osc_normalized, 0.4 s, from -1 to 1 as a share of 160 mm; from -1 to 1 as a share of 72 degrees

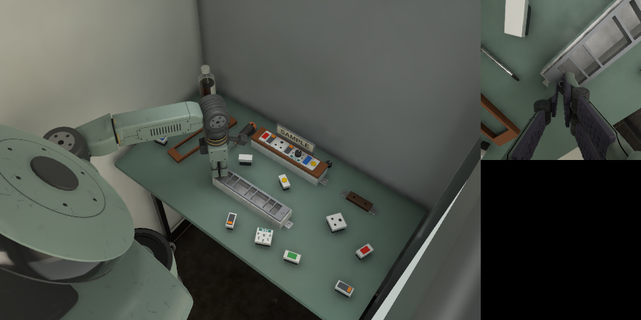R 631 187 58, 0 0 -100, -66 -75 0, 7. Base. Camera 94 -374 1130, 45 40 -80, 65 -76 -1

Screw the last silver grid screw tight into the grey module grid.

[0.032, 0.008, 0.000, 0.001, 0.003, -0.690, 1.00, 0.000, 0.000, 0.000]
